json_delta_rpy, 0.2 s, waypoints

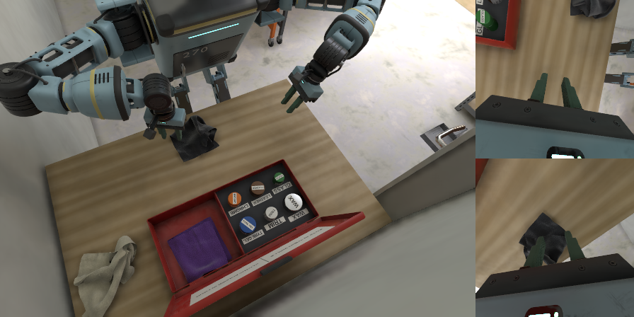R 351 -240 945, 1 0 -100, -52 -85 -1, 40. L 426 151 983, -3 -42 -91, -100 5 1, 29. Base. Camera 838 -279 1690, -38 24 -89, 44 90 5

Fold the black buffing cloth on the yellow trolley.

{"right": {"position": {"x": 4.1, "y": 4.1, "z": -12.4}, "rotation": {"roll": 0.0, "pitch": 0.0, "yaw": 7.7}}, "left": {"position": {"x": -5.3, "y": -20.4, "z": -10.4}, "rotation": {"roll": 0.0, "pitch": 0.0, "yaw": -5.9}}, "base": {"forward": 0.0, "left": -0.1, "turn_left": 0.0}}
